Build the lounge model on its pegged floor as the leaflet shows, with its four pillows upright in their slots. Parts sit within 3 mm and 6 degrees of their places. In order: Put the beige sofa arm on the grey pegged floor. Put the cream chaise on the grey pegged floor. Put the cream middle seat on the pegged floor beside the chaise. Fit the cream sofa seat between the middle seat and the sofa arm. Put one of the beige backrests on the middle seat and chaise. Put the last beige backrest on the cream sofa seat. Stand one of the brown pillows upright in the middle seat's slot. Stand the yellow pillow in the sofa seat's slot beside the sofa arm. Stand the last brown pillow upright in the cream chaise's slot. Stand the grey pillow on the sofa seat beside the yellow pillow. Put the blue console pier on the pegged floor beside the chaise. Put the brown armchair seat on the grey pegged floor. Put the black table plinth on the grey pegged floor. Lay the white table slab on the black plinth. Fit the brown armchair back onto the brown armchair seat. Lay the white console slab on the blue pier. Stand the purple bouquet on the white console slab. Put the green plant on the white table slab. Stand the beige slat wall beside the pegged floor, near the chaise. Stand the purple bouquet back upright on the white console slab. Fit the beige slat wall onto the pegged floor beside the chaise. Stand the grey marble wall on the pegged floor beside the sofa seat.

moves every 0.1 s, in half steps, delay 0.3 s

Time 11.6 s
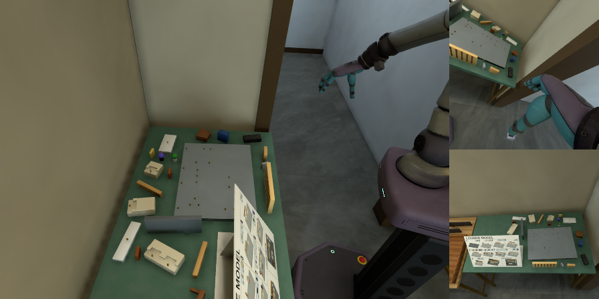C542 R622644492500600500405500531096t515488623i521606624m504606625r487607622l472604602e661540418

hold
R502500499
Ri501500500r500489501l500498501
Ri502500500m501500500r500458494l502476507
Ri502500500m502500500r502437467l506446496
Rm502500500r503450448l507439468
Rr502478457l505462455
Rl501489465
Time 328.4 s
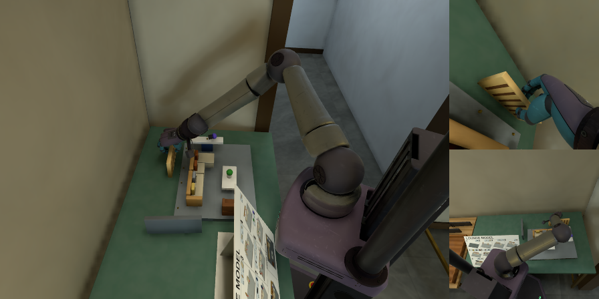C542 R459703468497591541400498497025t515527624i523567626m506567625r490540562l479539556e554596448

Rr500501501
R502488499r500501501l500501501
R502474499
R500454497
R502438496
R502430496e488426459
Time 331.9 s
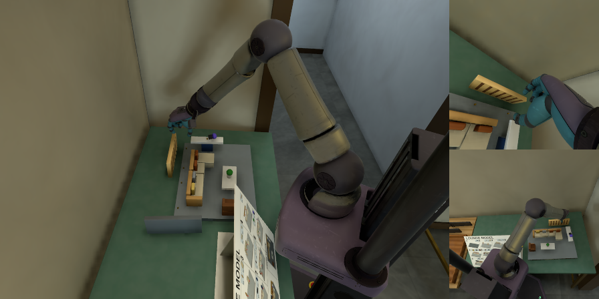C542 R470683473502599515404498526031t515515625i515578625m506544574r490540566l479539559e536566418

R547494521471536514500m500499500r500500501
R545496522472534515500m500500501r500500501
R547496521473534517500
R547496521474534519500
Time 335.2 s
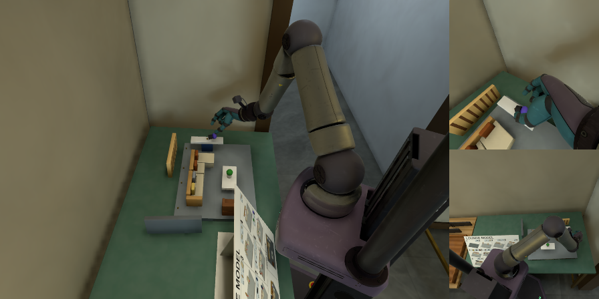C542 R504686487434573480471500596028t515517625i515576625m506543575r490540566l479539559e559572436

R502534499t500502500
R502520499t500507499i500494499m500500499r500500499
R500512497t500503500i500497500
R500506497t500507499i500493499m500500499
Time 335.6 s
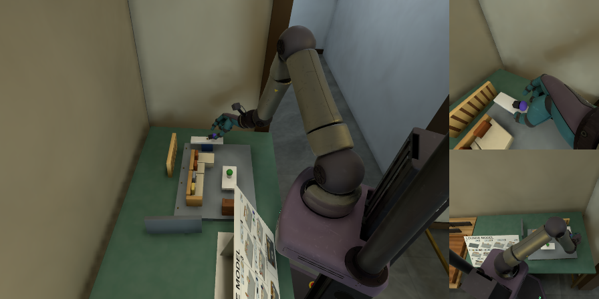C542 R504694487433572483475500597028t515517625i515576625m506543575r490540566l479539559e557577439

Rt500499500i500501500m500500501
Rm500500501
Rt500504501i500496501
Rt500510500i500490500
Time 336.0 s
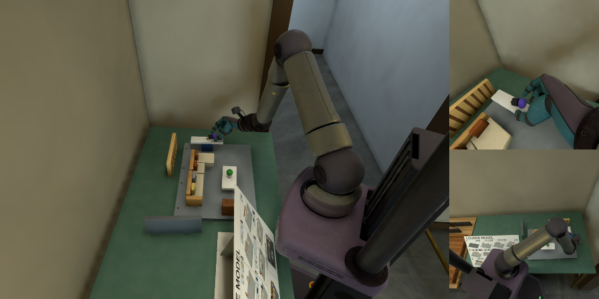C542 R504697487433572483476500597021t515522624i516572625m506543574r490540566l479539559e556580441

Rt500510500i500490500
Rt500507499i500494499m500500499
Rt501514496i502487496m500500497r500500498l500500498
Rt502522492i503478492r500500497l501500497
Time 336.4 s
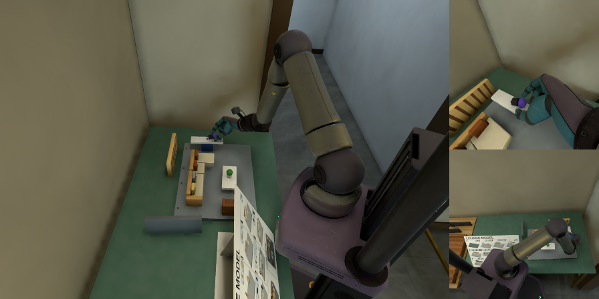C542 R504697487433572483476500597014t515526625i516568626m506543575r490540566l479539559e556580441

Rt502523491i503478491m500500497r500500497
Rt502524492i504476491m500500497r500500497l501501497
Rt502523492m500500497r500500497
Rm500500497r500500497l500500498
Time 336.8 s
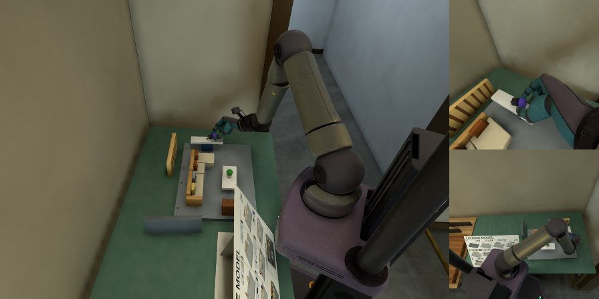C542 R504697487433572483476500597009t515530624i515565625m506543572r490540564l479539558e556580441

Ri503477491m500500497r500500497l500500498
hold
R502496499m500500497r500501498l500501498
R502480499
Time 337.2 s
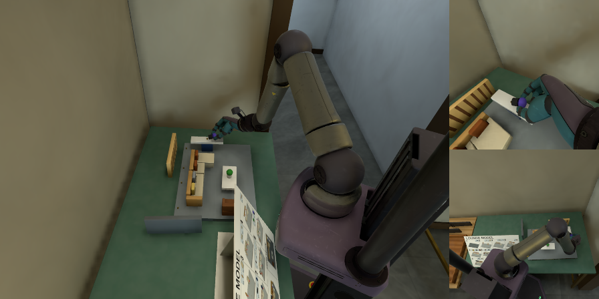C542 R504697487433572483476500597008t515531624i517564625m506544569r490540560l479540555e556580441

R500466497500500497500
R498462497503498488500t504523492m500501498r500501499l500501499
R495470496507496475500
R493476497510492466500
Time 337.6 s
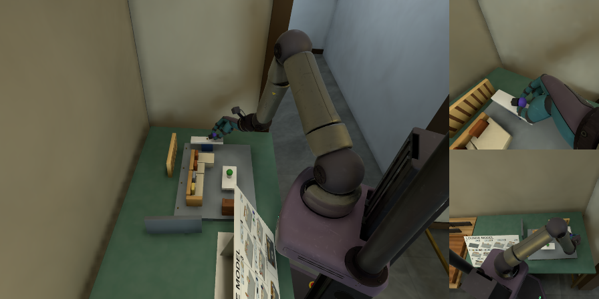C542 R504697487433572483476500597008t514531624i518564625m506544565r490541558l479541552e556579440

R493480497511492460500t505523491r499501499
R492480496512492459500
R489480495514492458500
R488480494514492458500
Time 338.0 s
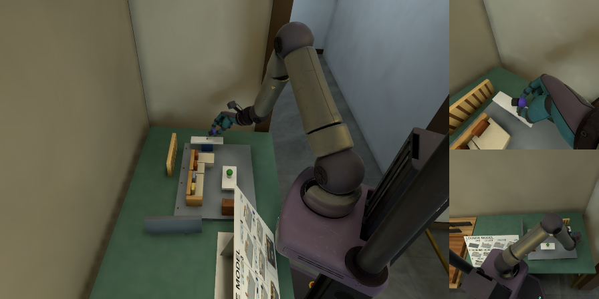C542 R503691487443580484473500596009t515531624i518564625m506545563r490542557l478542551e553572434

R487480495514492458500
R484482494514492458500
R484486494514492458500
R481488494517492458500
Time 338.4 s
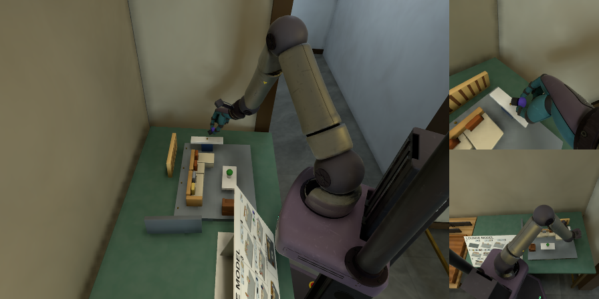C542 R502689487466593489468500595009t516531624i518564625m506545563r490542556l478542551e546566425

R481490491517492458500
R479494491518492460500
R480496492518492460500
R480500492518494460500
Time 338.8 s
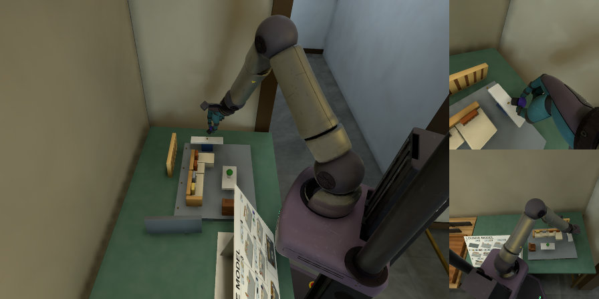C542 R500687486491600496464500593009t516531624i518564625m506545563r490542556l478542551e537564416

R480502492518494460500e435532448
R481506491518492460500e435538448
R484510492518492460500e436544452
R488514494521492460500e440550454
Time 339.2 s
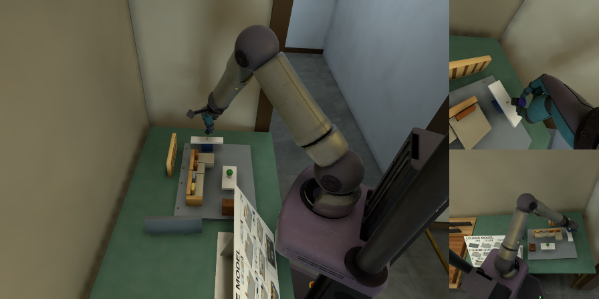C542 R498686485516599507459500591009t516531624i518564625m506545563r490542556l478542551e525566406

R491516494521492460500e442554458
R492516496520492466500
R495514496516494471500
R499514498512496479500
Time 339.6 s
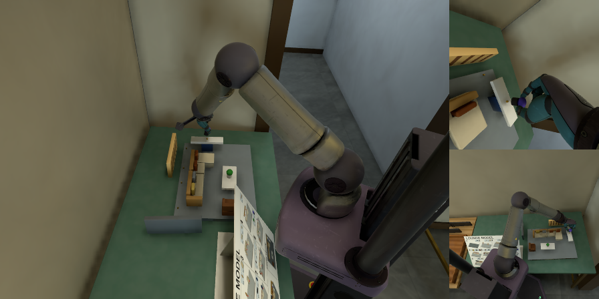C542 R495687485538590519455500589009t516531624i518564625m506545563r490542556l478542551e514573397

R502514499508498484500t504523492r500501499
R502510499
hold
hold
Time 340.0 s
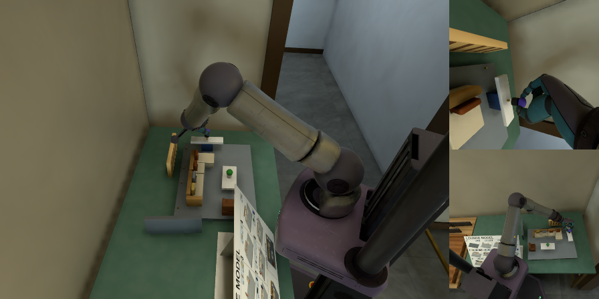C542 R494690484554579530452500588009t516531624i518564625m506545563r490542556l478542551e506581391

hold
hold
hold
R504500502
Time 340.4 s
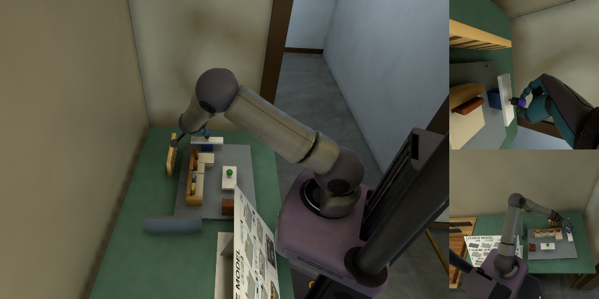C542 R494691484556576531451500587009t517531624i518564625m506545563r490543556l478542551e505584391

hold
R504500502
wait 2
R502500499504500499500
R499502496509500499500
R498504494512498499500
R499508496
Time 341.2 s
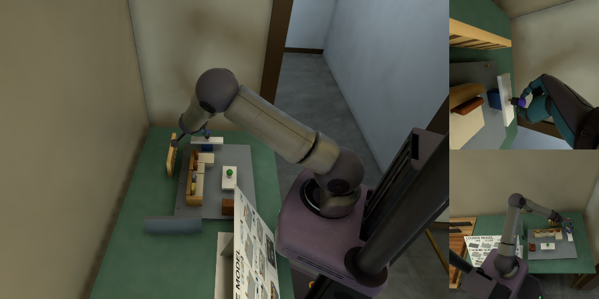C542 R495691485556576531451500587009t517531624i518564625m506545563r490543556l478542551e505584391

R503510498504500499500
R503512500
R503512500
R503512500
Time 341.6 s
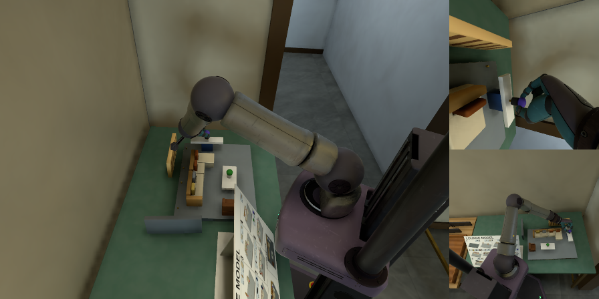C542 R494692484557574536451496587009t517531624i518564625m506545563r490543556l478542551e502587387

R503508500
hold
R503504500
hold
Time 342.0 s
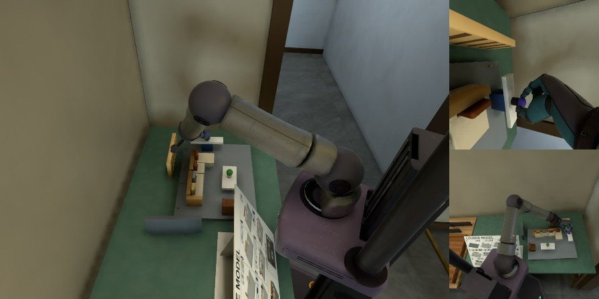C542 R494694484557574536451496587009t517531624i518564625m506545563r490543556l478542551e501590387

R503500500
hold
hold
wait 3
Rt504521493i501478492
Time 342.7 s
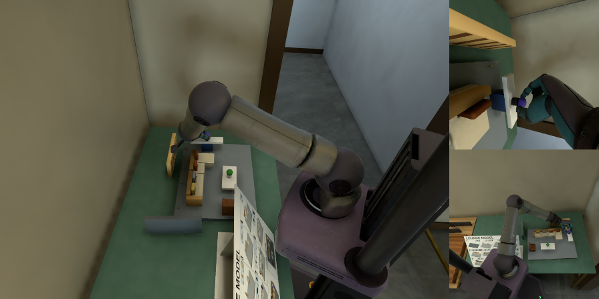C542 R494695484557574536451495587009t516531624i517564625m506545563r490543556l478542551e501590387

Rt502509498i500490497
Rt500499500i501500500
Rt500498500i502503500
Rt500496500i501504500
Rt499493500i500506500m500499504r500499502l500499501
Ri499505500m500499507r500498506l500500503
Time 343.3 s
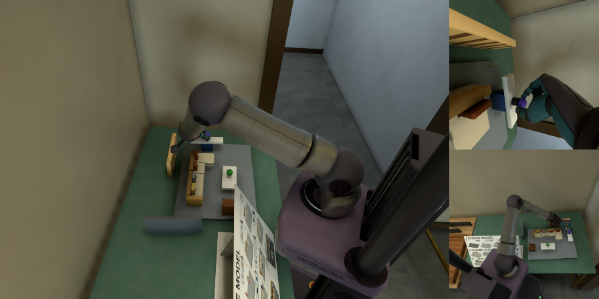C542 R494695484557574536451496587010t517529624i516565625m506545563r490543556l478542551e501590387

Rt499497500i499502500m500499507r500499504l500499504
Ri498500500m500500506r500497504l501497504
Rm500500504r500498504l501498505
Rm500500503
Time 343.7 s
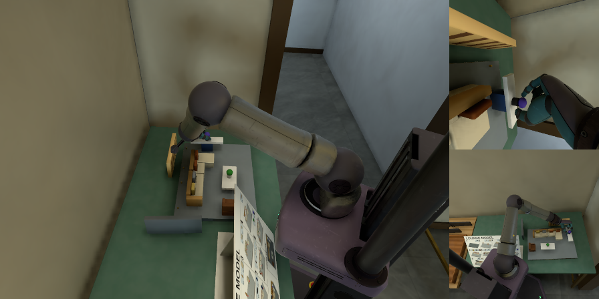C542 R494695484557574536451496587019t516523624i517571625m506543567r490542558l478541552e501590387

hold
Rr500501502l500500501
hold
hold
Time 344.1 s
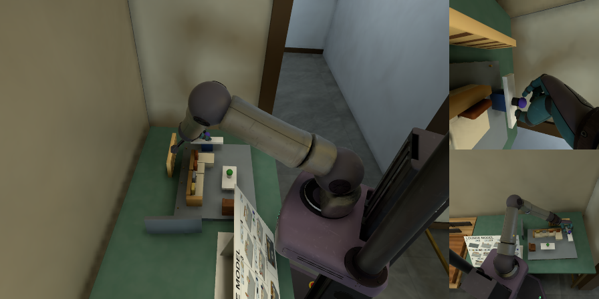C542 R494695484557574536451495587020t515522624i515571625m506543573r490539564l479539558e501590387

hold
R503498500t500502500i500498500
Rt500505500i501493500
Rt500507499i501493499m500500499r500500499
Rt500504500i500495500m500500501r500500501
Rt500503500i500496500
Rt500504499i500496499m500501500r500500501
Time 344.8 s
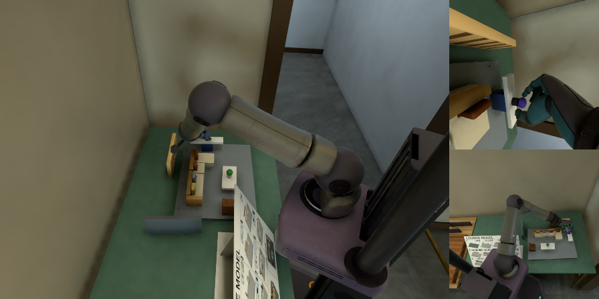C542 R494695484557574536451495587017t515524624i515569625m506543574r490540566l478539559e501590387

Rt501513496i502487495m500500497r500500497l501501498
Rt502521493i503479492
Rt502521493m500500497r500500497l501501497
Rt501522493i503479493m500500497r500500497
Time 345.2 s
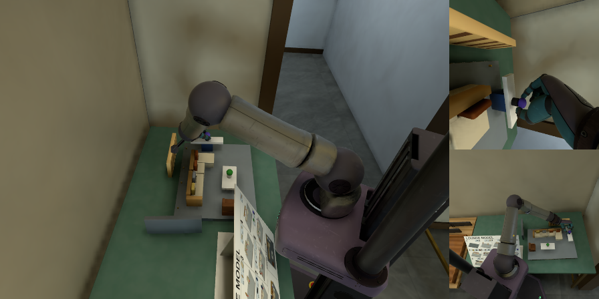C542 R494695484557574536451495587011t515528624i516565625m506543574r490540566l478539559e501590387

Rm500500497r500500497l500500498
Rm500500497r500500497l500500498
Ri504479492m500500497r500500497l500500498
hold
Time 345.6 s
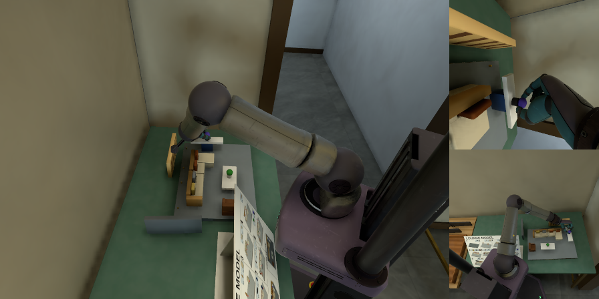C542 R494695484557574536451495587009t515529624i515563625m507543570r490540563l479540556e501590387

Rt503521493m500500497r500501497l500501498
R503496500
R503492500
R503488500m500501498r500501499l500501498
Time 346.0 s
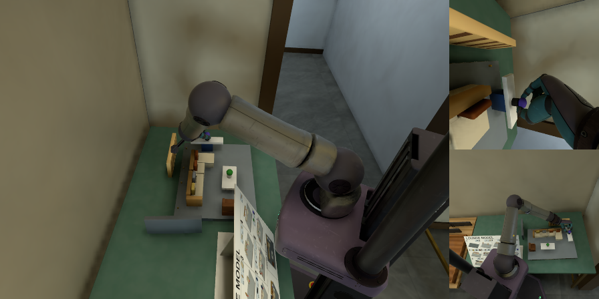C542 R494695484557574536451495587009t514530624i516563625m507543567r490540559l479540554e501590387

R502486499
R502486499
R500490497504500502500m500501499r499501499
R500496497505500504500
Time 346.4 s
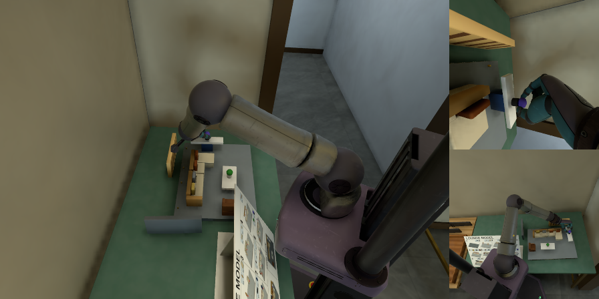C542 R494694484557574536451495587009t515530624i517563625m507544564r490541557l478541552e501589387

R500504497
R502510499
R502512499
R501512502
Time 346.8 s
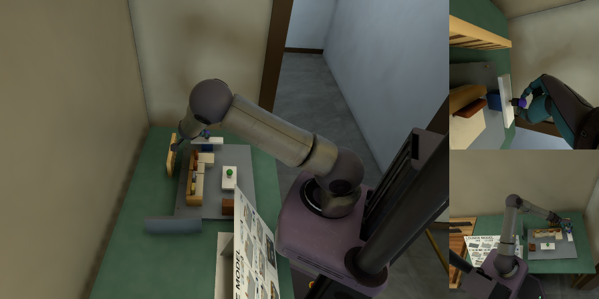C542 R494692484556574537451494587010t515530624i517563625m507545562r490542556l478542550e501588385

R502514499t504521493r500501500
R503498500
Rt506521493
hold
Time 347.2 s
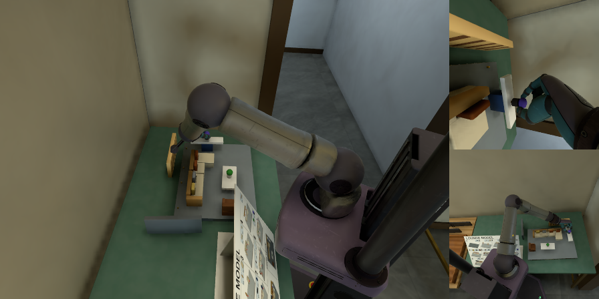C542 R494693484556574538451492587009t514530624i517563625m507545562r490542556l478542550e500590385

hold
hold
hold
hold
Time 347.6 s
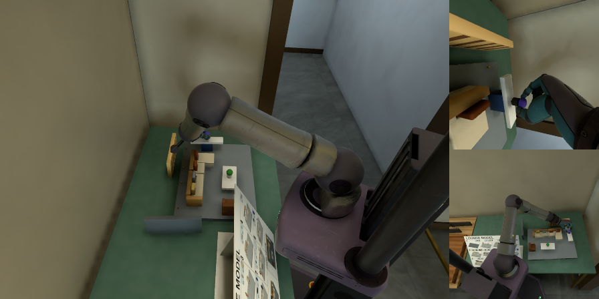C542 R494693484556574538451493587009t516530624i517563625m507545562r490543556l478542550e501590385

hold
R503494500
R503490500
R503490500493500497500
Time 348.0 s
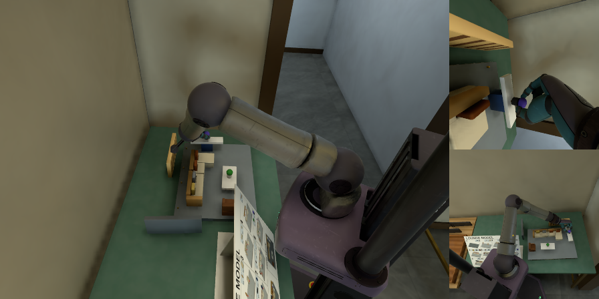C542 R494693484556574538451493587010t517530624i517563625m507545562r490543556l478542550e501590385

R501494502487500495500
R500500503487500495500
R501506502490500497500t501521492
R503510500
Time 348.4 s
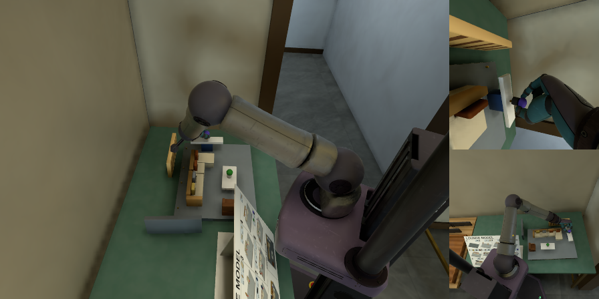C542 R494692484556574537451494587010t517530624i517563625m507545562r490543556l478542550e501588386

R503510500
R503512500
R502512499
R502510499
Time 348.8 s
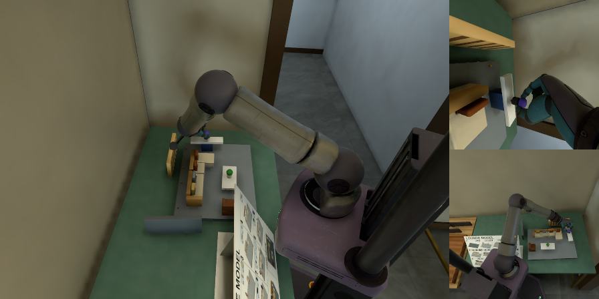C542 R494693484558575532451501587009t517530624i517563625m507545562r490543556l478542550e504585391

hold
hold
Rt503518495i502482494
Rt501507498i500492498
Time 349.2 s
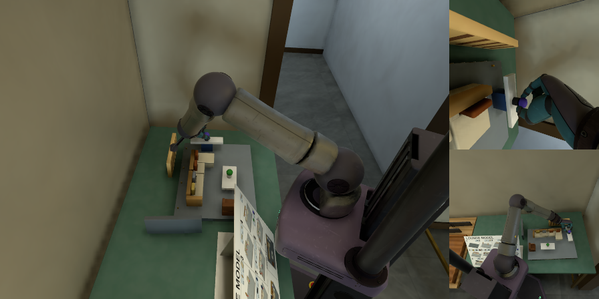C542 R494695484558575532451501587009t516530623i517563625m507545562r490543556l478542550e503587392

Rt500499500i500501500
Rt500497500i500503500
Rt500496500i501504500
Rt501496500i501504500
